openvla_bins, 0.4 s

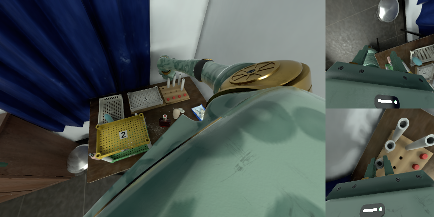R 51 -237 861, 20 19 96, 87 41 -26, 21. L -571 226 360, -4 48 88, 24 -85 47, 63. Base. Head -47 57. Camera 703, 0 -55 -84

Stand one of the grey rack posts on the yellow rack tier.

119 110 87 128 114 105 0 128 128 128 128 128 128 147 128 128 128 128 128
